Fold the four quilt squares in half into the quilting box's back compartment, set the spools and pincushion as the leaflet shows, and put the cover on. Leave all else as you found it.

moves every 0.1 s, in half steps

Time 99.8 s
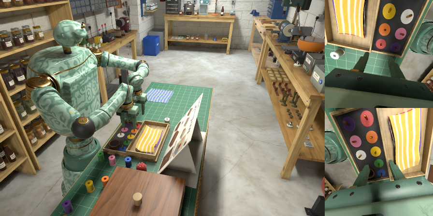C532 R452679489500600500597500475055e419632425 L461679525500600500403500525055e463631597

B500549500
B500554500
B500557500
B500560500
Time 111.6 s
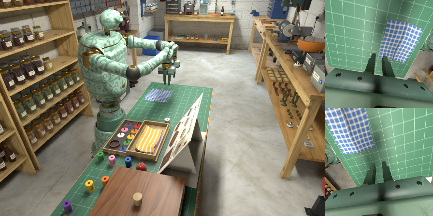C532 R504663589500600500596500472019e454620540 L515663624500600500404500528019e493620693

B500451500
B500447500
B500442500
L498500499 B500438500
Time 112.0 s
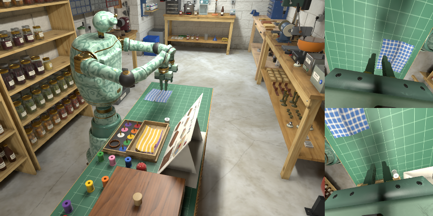C532 R498663567500600500596500472019e449620519 L509663602500600500404500528019e487620672

B500435500
B500435500
B500433500
B499432500
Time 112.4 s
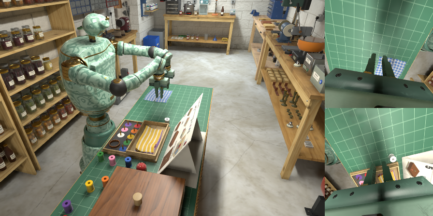C532 R491663540500600500596500472019e442620492 L502663575500600500404500528019e481620646

B499432500
B500433500
B500434500
B500437500
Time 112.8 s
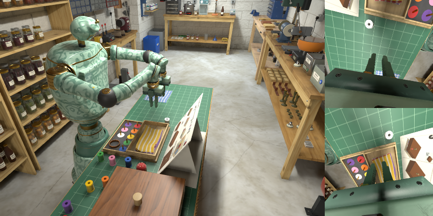C532 R484663513500600500596500472019e435620465 L495663548500600500404500528019e473620618

B500439500
B500442500
B500447500
B500450500
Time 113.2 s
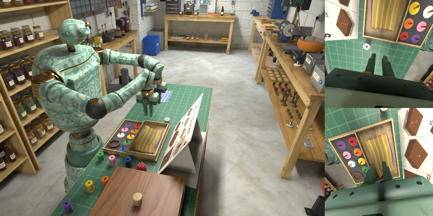C532 R478663490500600500596500472019e429620441 L489663525500600500404500528019e467620595

B500456500
R499498502 B500461500
B500467500
B500474500
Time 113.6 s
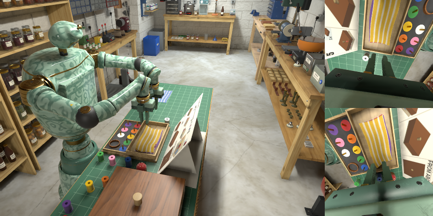C532 R474663474500600500596500472019e425620425 L485663509500600500404500528019e463620578

B500480500
B500487500
B500493500
hold
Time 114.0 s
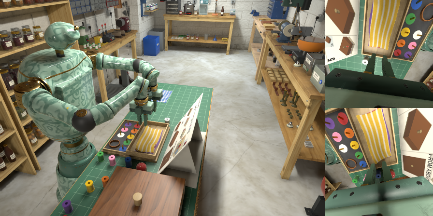C532 R473663470500600500596500472019e423620419 L484663505500600500404500528019e461620572

hold
hold
hold
hold
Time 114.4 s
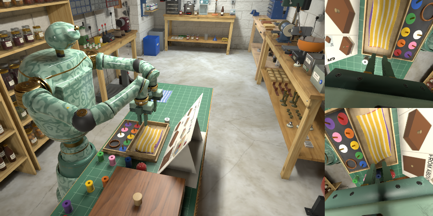C532 R473663470500600500596500472019e423620419 L484663505500600500404500528019e461620572

B500502500
B500507500
B500513500
B500520500
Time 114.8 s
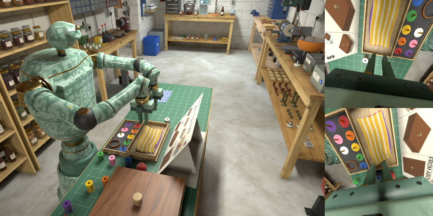C532 R474663473500600500596500472019e424620422 L485663508500600500404500528019e462620575

B500527500
B500533500
B500538500
B500544500
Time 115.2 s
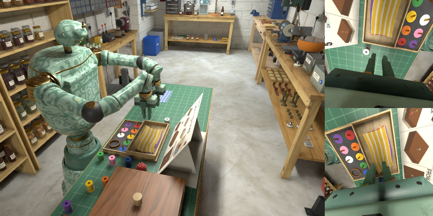C532 R477663487500600500596500472019e427620434 L488663522500600500404500528019e465620588

B500548500
B500553501
B501557501
B501561500
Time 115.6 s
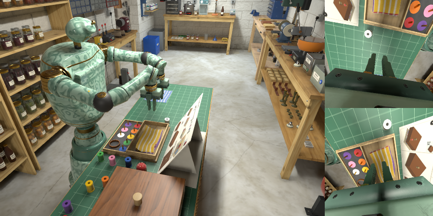C532 R483663510500600500596500472019e433620456 L494663545500600500404500528019e471620609

B500563500
B500565500
B500566500
B500568500
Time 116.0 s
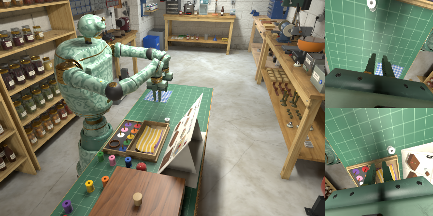C532 R490663536500600500596500472019e439620482 L501663571500600500404500528019e478620635

B500568500
B501567500
B501565501
B500564501
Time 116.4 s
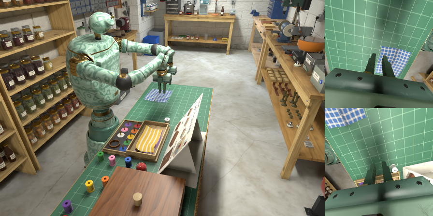C532 R497663563500600500596500472019e447620509 L508663598500600500404500528019e485620662

B500561500
B500559500
B500555500
B500551500
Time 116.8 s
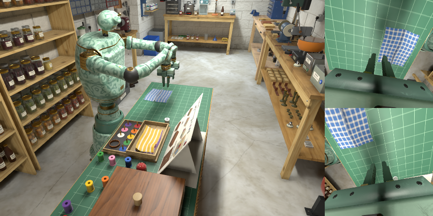C532 R503663587500600500596500472019e453620533 L514663622500600500404500528019e491620686

B500546500
B500541500
B500535500
B500529500
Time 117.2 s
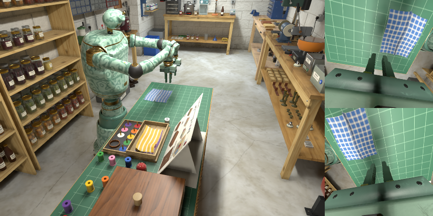C532 R507663603500600500596500472019e457620550 L518663638500600500404500528019e495620703

B500523500
B500516500
B500510500
hold
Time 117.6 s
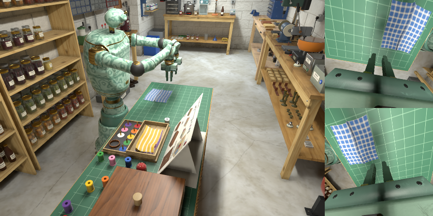C532 R509663608500600500596500472019e459620557 L520663643500600500404500528019e497620710

hold
hold
hold
hold
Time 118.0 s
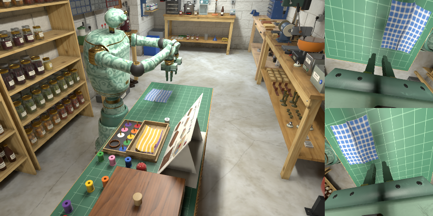C532 R509663608500600500596500472019e459620557 L520663643500600500404500528019e497620710

R487510502500500500504 L486510504500500500503
R475522505500500500507 L472522505500500500507
R462532507 L460530508
R457536509500500500504 L455534508500500500503
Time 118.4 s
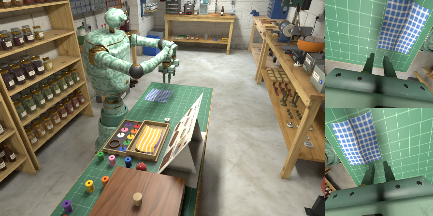C532 R503668609500600500596500472030e458623555 L514668644500600500404500528029e497622713

R452540509 L451540510
R451542510500500500503 L449544511500500500504
R450544509 L446544512
R450544509500500500504 L446544512500502500503
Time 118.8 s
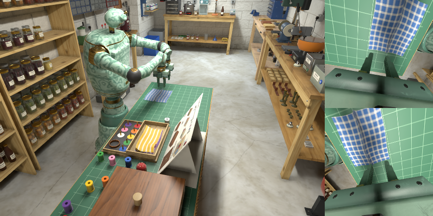C532 R493677611500600500596500472037e454628551 L503677646501600500404501528036e495628717

R451542510 L449542511
R456540510500500500503e483532493 L452538509499500502504e489534512
R462534507e486530497 L460532508
R468528505 L467526507
